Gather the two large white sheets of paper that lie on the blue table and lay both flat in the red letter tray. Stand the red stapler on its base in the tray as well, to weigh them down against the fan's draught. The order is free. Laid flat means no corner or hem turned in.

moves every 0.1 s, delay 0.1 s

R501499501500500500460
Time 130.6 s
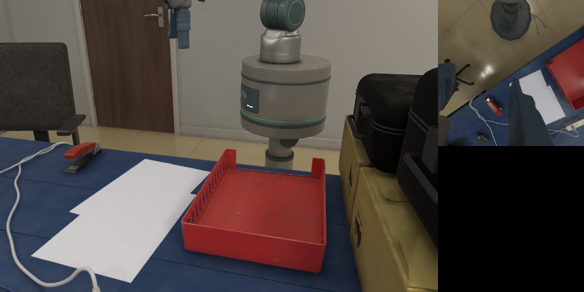C524 R473541527500600500539500408090e533423579

R495505497499502502460
R486513491497505505460
R477524483495509508462
R471531476493511511500
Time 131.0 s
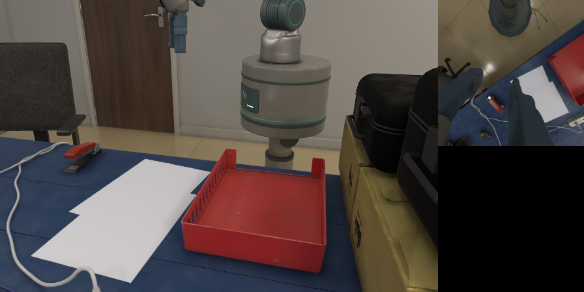C524 R467546523494600496533499406049e529425576

R469535472491512511500
R470535470489513511500
R473535470488513510500
R477535469486512509500
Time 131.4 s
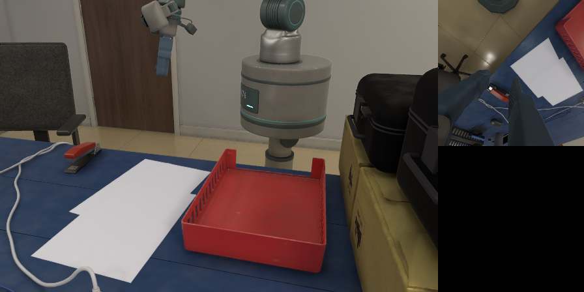C524 R455562510478596485516489402041e519432565

R481534467485511508500
R484533467484510507500
R489530469484509505500
R494526474484507503500
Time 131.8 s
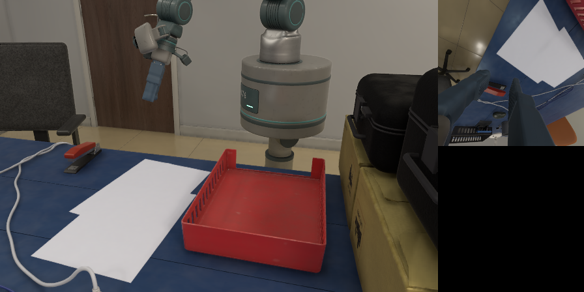C524 R448576496467589470503469405041e511442555

R497522476485506502500
R501523474484506500500
R504526472482506499500
R507527472481506497500
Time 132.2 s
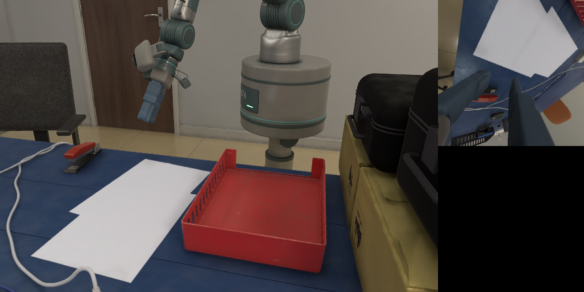C524 R447587485463581454495449414041e504451548

R510525474481505496500
R513524476481504495500
R515523478482504494500
R516522482483503493500
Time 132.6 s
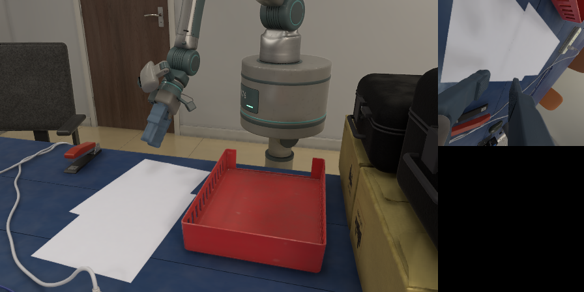C524 R452598474465569437485429431041e499464540

R516520486485502493500
R513517491489501495500
R509514495493501497500
R505508499
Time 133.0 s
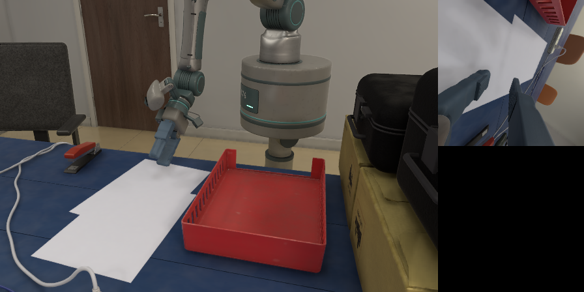C524 R457606469468560427478420444041e495475535

R502502501499500499500
R501498501
hold
hold
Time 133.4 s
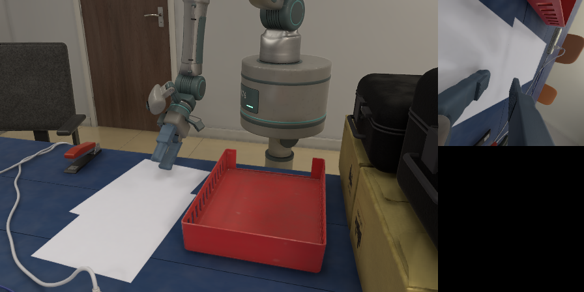C524 R458607469469560426477420444041e495475534

hold
hold
R501497502
hold
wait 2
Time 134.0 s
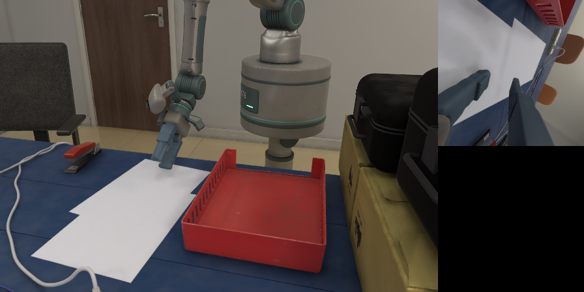C524 R458606469469560427477420444041e495475534

R500500502
R500502502
R501504501
R501504501
R501504501
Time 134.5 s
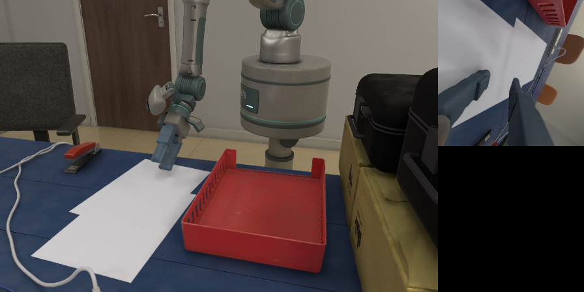C524 R458608470469560427477420444041e494477534

R500504501
R500504501
R500504501
R501505501
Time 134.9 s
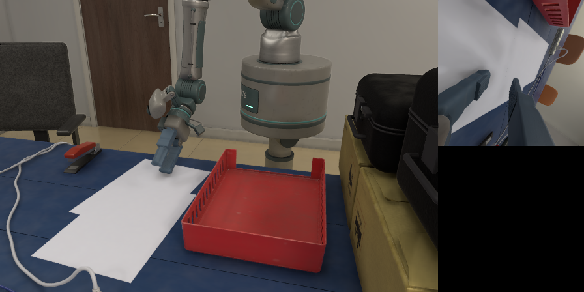C524 R458610470469560427477420444041e494479533

R501505501
R501498501
hold
hold
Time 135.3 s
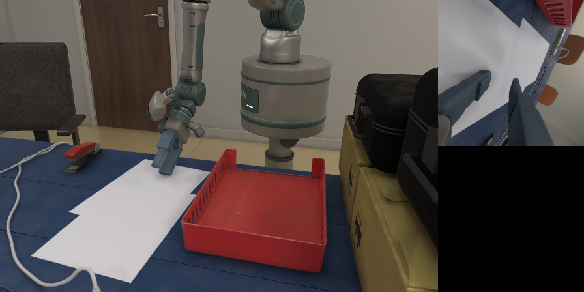C524 R458611470469560427477420444041e494479533

hold
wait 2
R501500501
R501501503
R505501511499498500500
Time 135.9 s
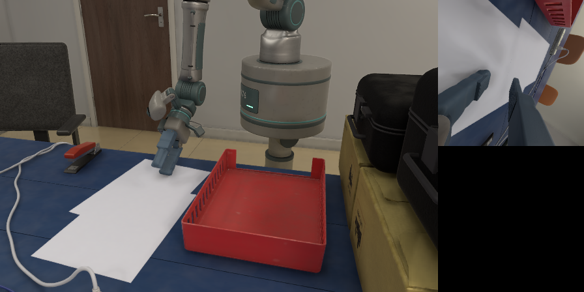C524 R458611469469560427477420444040e493480533

R509500521499496500500
R514500531500494500500
R516500536500493500500
R516500535500493500500
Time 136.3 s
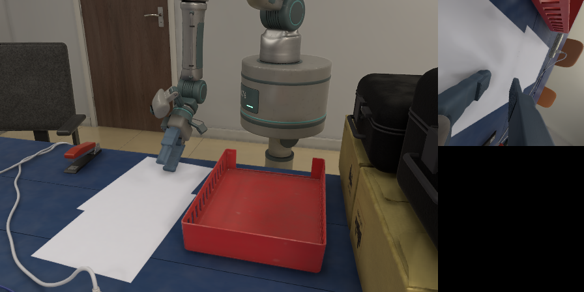C524 R462611478473560425480420443039e489478538

R514500531500494500500
R512500524500495500500
R509500518500496500500
R506496513
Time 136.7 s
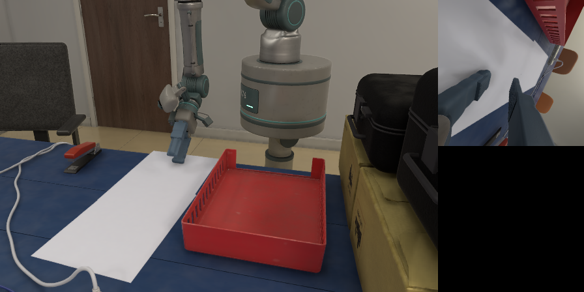C524 R467611490479560423485420442040e485478544

R504493513
R506492521
R509494531499500500500
R510496538
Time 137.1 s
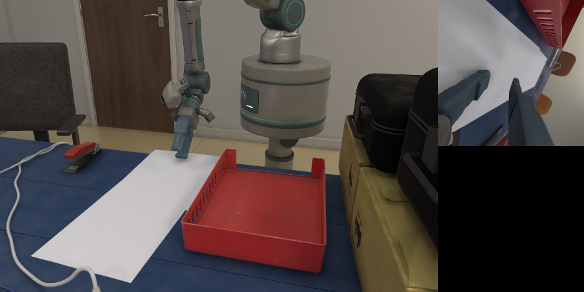C524 R469609497480560423486420442041e482475549

R510501538
R509507531499500500500
R506513522
R503517511499500500500
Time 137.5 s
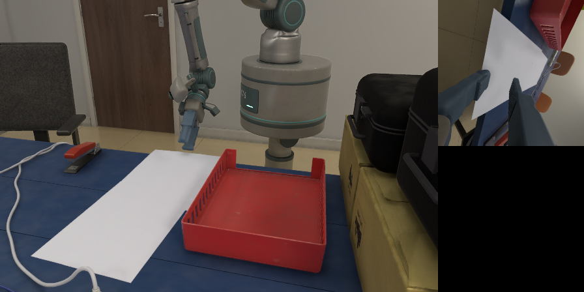C524 R473611511480559422485419443041e475480557

R501517502
R499515493
R498512488
R497505485
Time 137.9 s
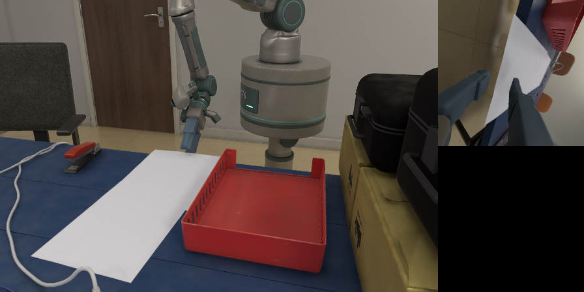C524 R472618511480558421485419444041e473487554

R497498486
R498495491
R500497497
hold
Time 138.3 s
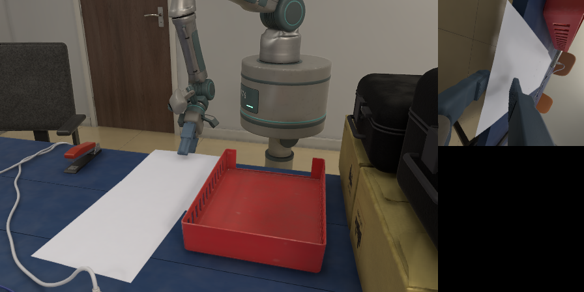C524 R471618506480559422485419443041e476486551

hold
R500499501500500500460
hold
hold
hold
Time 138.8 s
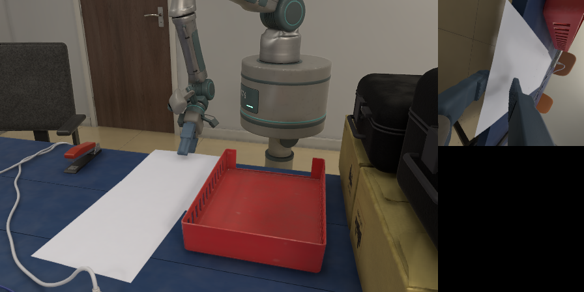C524 R471618506480559422485419443022e476486551

hold
hold
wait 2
R500486497
R499471493
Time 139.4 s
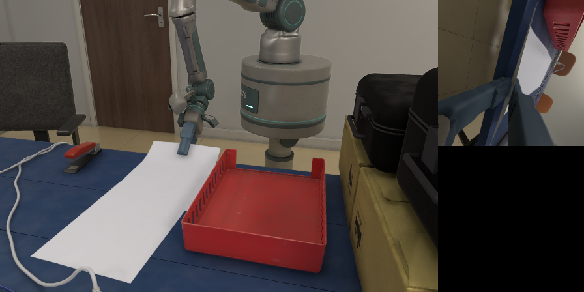C524 R471618506480559422485419443002e476485551

R498456489
R497449486
R497445485
R497445485
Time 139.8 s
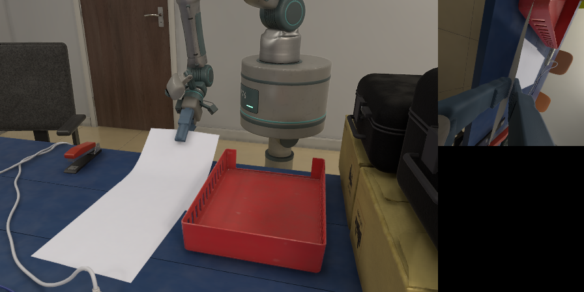C524 R470600500480559422485419443002e487464553

R496445485
R496445484500500500500
R496445484
R497445483
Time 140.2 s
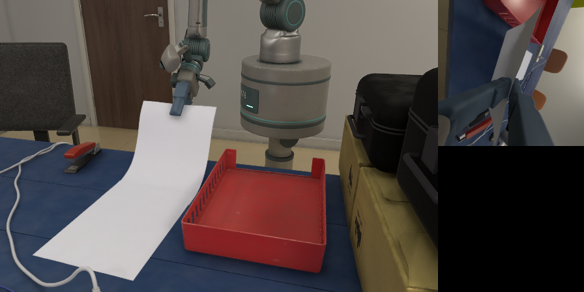C524 R468577494480559422485419443002e503445559

R496446482501500500500
R496447480
R497447480
R498447478500500500500
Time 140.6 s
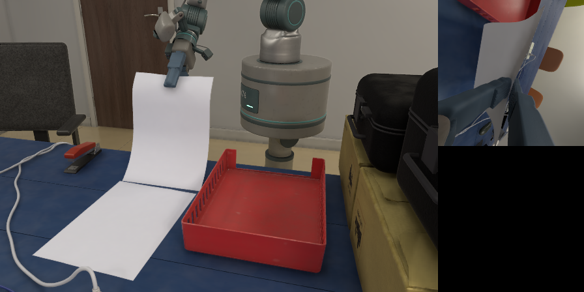C524 R467555485480560423485420442002e518432567

R501449475
R505454470501500500500
R514463465
R523472460499500500500
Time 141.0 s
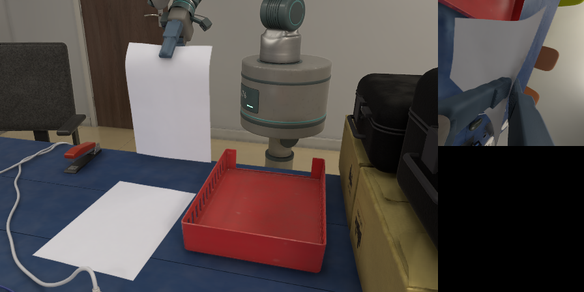C524 R468535474480561424485421441002e528427570

R531483458
R535492458
R536498458
R537499458498499500500
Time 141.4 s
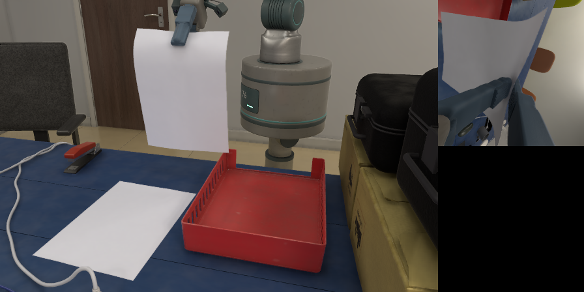C524 R481530456480561423485421441002e534428564

R537499459
R537499459
R538499459499500501500
R538500459498500501500
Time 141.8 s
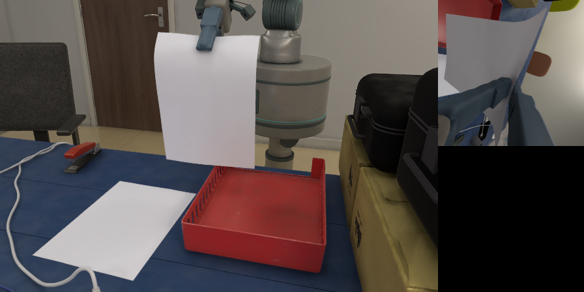C524 R496530437480560422485420442002e539431554

R538499459
R536499460
R534499463
R530499468498499500500
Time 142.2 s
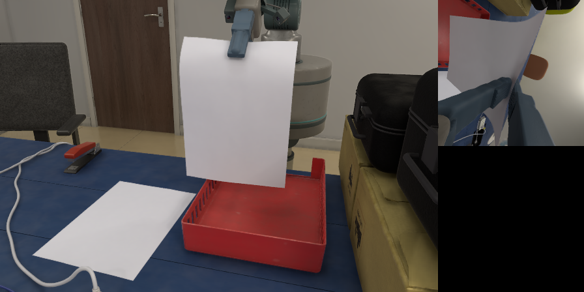C524 R511530420480558421486419443002e544436544

R523498476
R516497484
R509497493
hold
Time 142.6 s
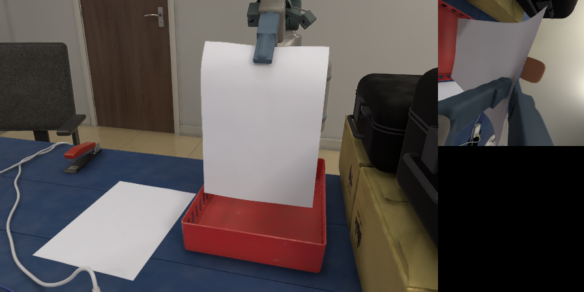C524 R520530410480557420486418445002e547439539

hold
R500498501
hold
hold
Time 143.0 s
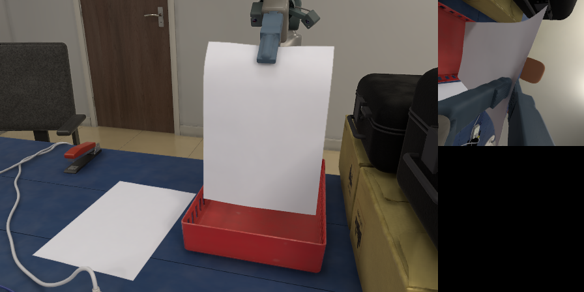C524 R520530410480557420486418445002e547439539

hold
hold
R500498503
hold
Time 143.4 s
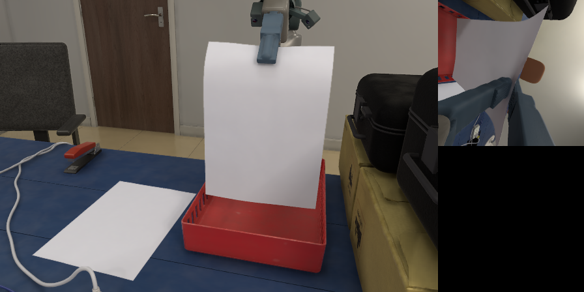C524 R520530410480557420486418445002e547439539

R500498503
hold
hold
hold
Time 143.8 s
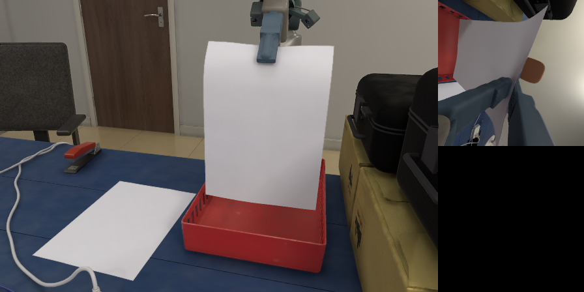C524 R520530410480557420486418445002e547439540

hold
hold
R501513503
R501528504
R502543507500501500500
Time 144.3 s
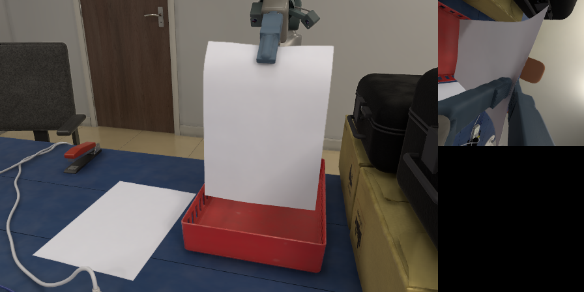C524 R520534411480557420486418445002e547441537

R503548514
R507544528501500500500
R511536541502500500500
R513529549503500499500
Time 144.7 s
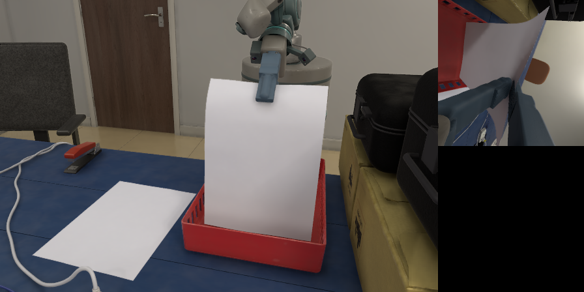C524 R522553418480558421486418444002e546444533

R513529549503500499500
R512532546
R512536543502500500500
R511540540503500499500
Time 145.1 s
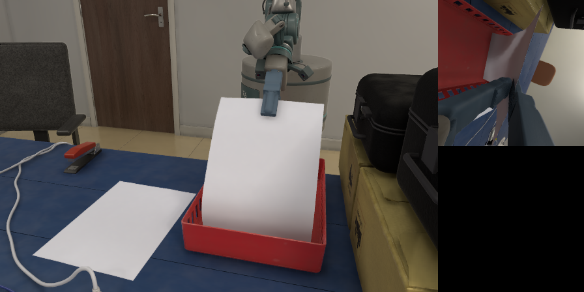C524 R527566438480560422485420442002e547445533

R510543537503500499500
R508546533
R508548529502500500500
R507550524
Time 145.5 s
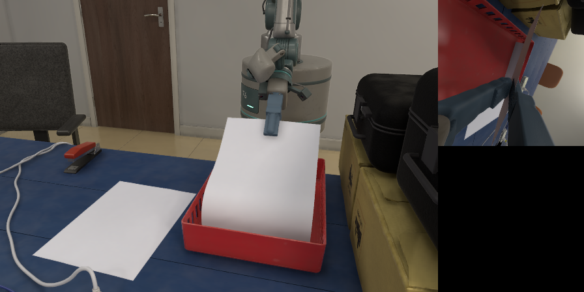C524 R531585452481562424484422440002e547455523

R505551519
R504549514501500499500
R503543510
R502532508501500500500
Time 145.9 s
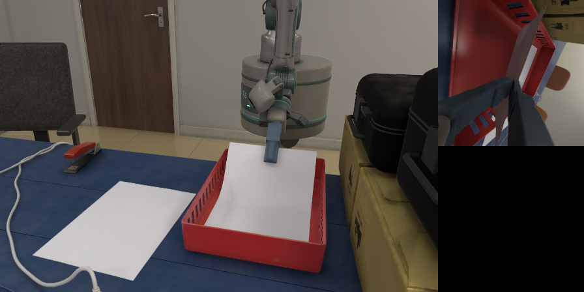C524 R532607459481564425484423438002e546472512

R502521506
R501510503
hold
hold
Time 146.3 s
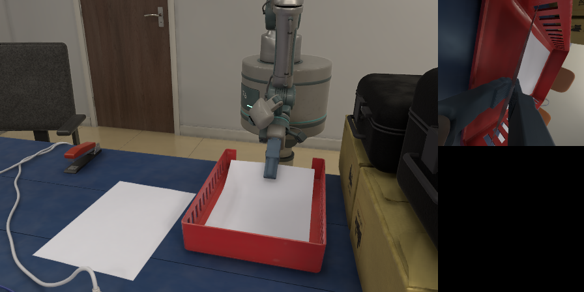C524 R533615460481564426484423438002e546479509

hold
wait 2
R501499500
hold
hold
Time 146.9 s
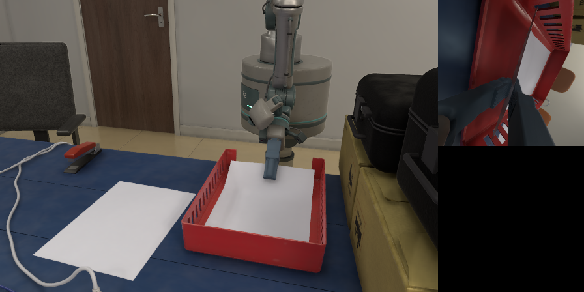C524 R533615460481564426484423438002e546478509

hold
R501498501500500500513
hold
hold
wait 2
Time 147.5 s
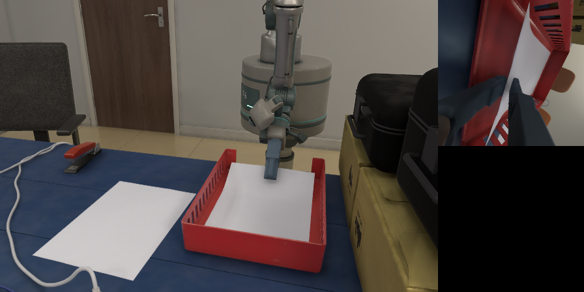C524 R533615460481564426484423438015e546478509

hold
R501498504
R502496510
R504492516
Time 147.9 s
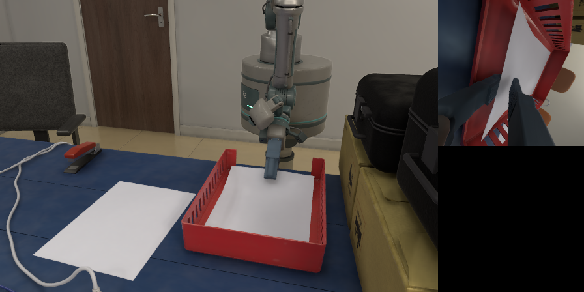C524 R533614462481564426484423438015e546478509

R506488522
R506485522
R505483517
R503486510
